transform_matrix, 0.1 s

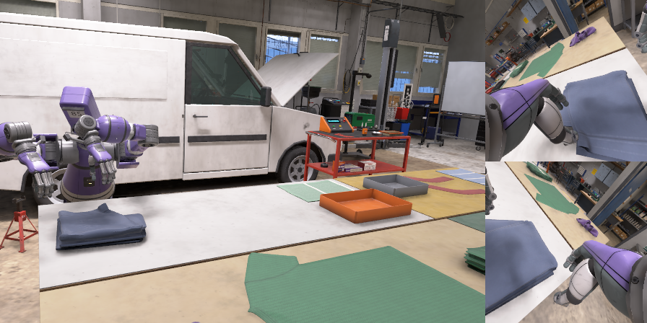R 706 -168 188, 0 0 -100, 85 53 0, 55, tips 15 12 125, 21 82 126, 4 82 126, -13 83 121. L 585 22 188, 0 0 -100, -85 -53 0, 55, tips 15 -12 124, 21 -82 126, 4 -82 125, -13 -82 122. Base. Camera 2143 -60 615, -89 39 -22, 39 92 5
right matrix: -0.531 0.848 0.000 0.706 0.848 0.531 0.002 -0.168 0.001 0.001 -1.000 0.188; gripper: 0.055; thumb: 0.015 0.012 0.125; index: 0.021 0.082 0.126; middle: 0.004 0.082 0.126; ring: -0.013 0.083 0.121
left matrix: 0.527 -0.850 0.002 0.585 -0.850 -0.527 -0.001 0.022 0.002 -0.001 -1.000 0.188; gripper: 0.055; thumb: 0.015 -0.012 0.124; index: 0.021 -0.082 0.126; middle: 0.004 -0.082 0.125; ring: -0.013 -0.082 0.122
base: 0.000 0.000 0.000

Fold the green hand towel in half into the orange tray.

right matrix: -0.530 0.848 0.001 0.706 0.848 0.530 0.002 -0.168 0.001 0.002 -1.000 0.188; middle: 0.005 0.082 0.126
left matrix: 0.526 -0.850 0.002 0.586 -0.850 -0.526 -0.001 0.022 0.002 -0.001 -1.000 0.187; thumb: 0.015 -0.011 0.124
base: 0.001 0.002 0.003
